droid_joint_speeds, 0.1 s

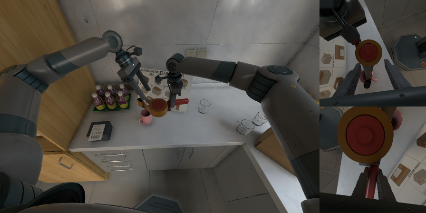R joints 90 7 -94 80 90 -86 -37, 637 49 212, 1 -1 -100, 94 34 0, 22. L joints 84 51 -71 110 104 -83 -30, 568 184 330, 0 -42 -91, -100 0 0, 65. Torso joints 783. Base. Head 12 46. Camera 136 19 708, 68 14 -72, 21 -98 0

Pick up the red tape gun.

[0.00, 0.00, 0.02, 0.01, 0.00, -0.02, 0.01, 1.00, 0.00, 0.00, 0.00, 0.00, 0.00, 0.00, 0.00, 0.49, 0.001, 0.000, 0.000, 0.00, 0.00, 0.00]
